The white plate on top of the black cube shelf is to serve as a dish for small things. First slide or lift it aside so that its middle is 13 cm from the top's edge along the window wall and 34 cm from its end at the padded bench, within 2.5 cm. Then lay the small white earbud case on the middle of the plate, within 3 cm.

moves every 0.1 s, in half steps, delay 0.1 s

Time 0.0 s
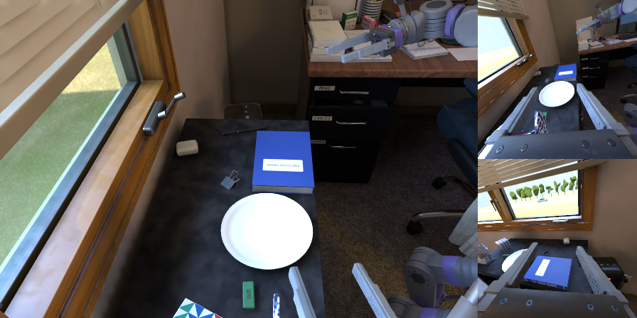C544 R549592438405522479485524596080e663525382 L521605307486524596598514511080e587530299

hold
R498506488502500498500
R495518470504498494500
R490532446506498490500
R487546423508498488500
R485554411510498486500
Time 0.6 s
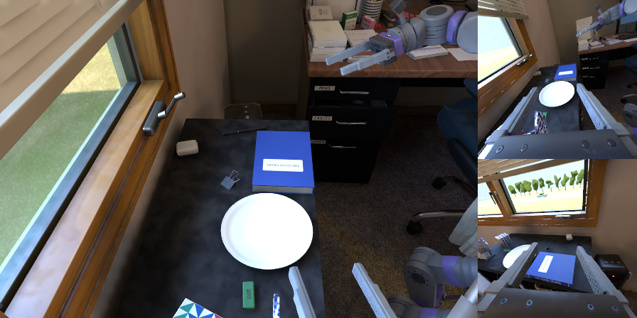C544 R547597429406528479485521597080e665525380 L521605307486524596598514511080e587530299

R485554409511496484500
R485554409511496484500
R485556407511496484500
R485556407511498484500
R485556409511498484500
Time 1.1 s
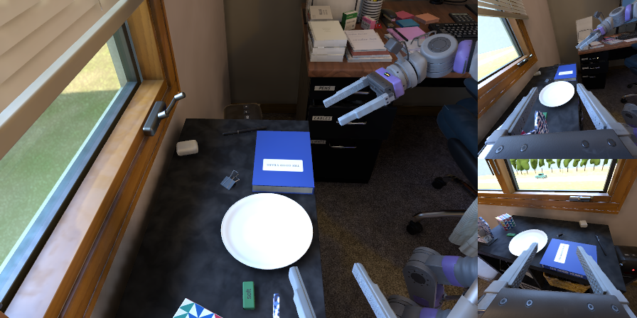C544 R543612403412543480485513598080e669524379 L521605307486524596598514511080e587530299

R485556409511496482500
R485560411511496482500
R487562413511496484500
R487564415509496484500
R487566417509496482500
